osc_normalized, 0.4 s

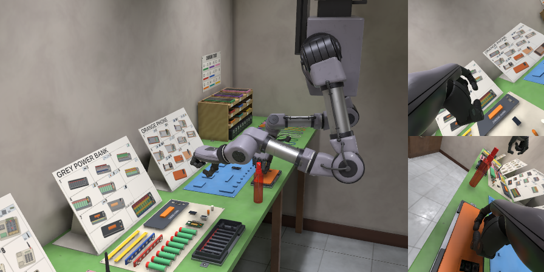R 238 -215 24, 0 0 -100, 37 93 0, 0, tips 16 39 107, 21 53 108, 5 43 70, -11 40 62, -27 38 56. L 428 231 203, 45 -21 -87, -79 36 -50, 10, tips 16 -29 108, 22 -64 110, 5 -43 74, -11 -40 66, -27 -37 59. Base. Camera 89 1575 758, 22 -93 -30, -97 -23 -2

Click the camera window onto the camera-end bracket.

[0.442, -0.256, 0.090, -0.001, 0.000, 0.041, 0.72, -0.001, -0.033, -0.002, 0.001, 0.031, 0.004, 0.000, 0.000, 0.016, 0.000, -0.002, 0.010, 0.000, -0.001, 0.006, 0.000, 0.000, 0.000, 0.000, 0.000, 0.000, 0.78, 0.000, 0.000, 0.000, 0.000, 0.000, 0.000, 0.000, 0.000, 0.000, 0.000, 0.000, 0.000, 0.000, 0.000, 0.000, 0.000, 0.000, 0.000]
